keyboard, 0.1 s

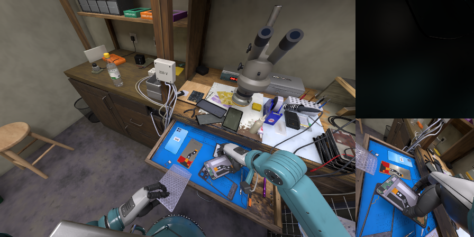R 200 490 191, 0 100 0, -36 -1 93, 58, tips 15 9 124, 21 80 125, 4 83 125. L -48 488 72, 72 63 30, -35 70 -62, 1, tips 14 -37 126, 21 -53 126, 4 -52 126. Base. Camera 585, 0 75 66, 100 0 0

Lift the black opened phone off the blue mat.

R> x15 L> r7 w3 i2 q1 l1 x1
